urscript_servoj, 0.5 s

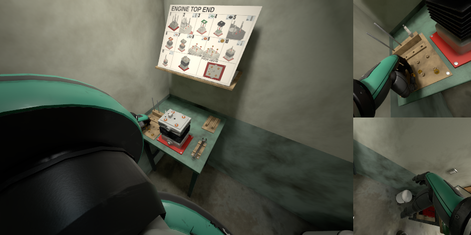R joints 18 73 28 112 78 -103 14, 378 -440 493, 0 0 -100, 100 0 0, 96, tips 15 -12 123, 21 106 124, 4 106 125, -13 107 122, -28 104 102. L joints -50 59 21 92 60 -23 7, 294 562 22, -1 1 -100, -97 -23 0, 2, tips 17 -34 106, 19 -58 108, 6 -44 65, -10 -41 58, -21 -41 53. Torso joints 406. Base. Head 43 45. Camera 64 55 641, 51 48 -71, 68 -73 -1
servoj([0.3089, 1.2708, 0.4933, 1.9620, 1.3552, -1.7958, 0.2434]) # right
rq_move(0) # right
set_thumb([0.015, -0.012, 0.123]) # right
set_index([0.021, 0.106, 0.124]) # right
set_middle([0.004, 0.106, 0.125]) # right
set_ring([-0.013, 0.107, 0.122]) # right
set_little([-0.028, 0.104, 0.102]) # right
servoj([-0.8657, 1.0246, 0.3728, 1.6130, 1.0527, -0.4068, 0.1275]) # left
rq_move(249) # left
set_thumb([0.017, -0.034, 0.106]) # left
set_index([0.019, -0.058, 0.108]) # left
set_middle([0.006, -0.044, 0.065]) # left
set_ring([-0.010, -0.041, 0.058]) # left
set_little([-0.021, -0.041, 0.053]) # left
set_torso([0.406])
set_base([0.000, 0.000, 0.0000])
set_head([0.7509, 0.7844])

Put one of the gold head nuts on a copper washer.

servoj([-0.8834, 1.0178, 0.4056, 1.6323, 1.0569, -0.4265, 0.1214]) # left
rq_move(254) # left
set_thumb([0.018, -0.038, 0.105]) # left
set_index([0.019, -0.054, 0.106]) # left
set_middle([0.006, -0.044, 0.064]) # left
set_ring([-0.010, -0.043, 0.057]) # left
set_little([-0.021, -0.041, 0.052]) # left
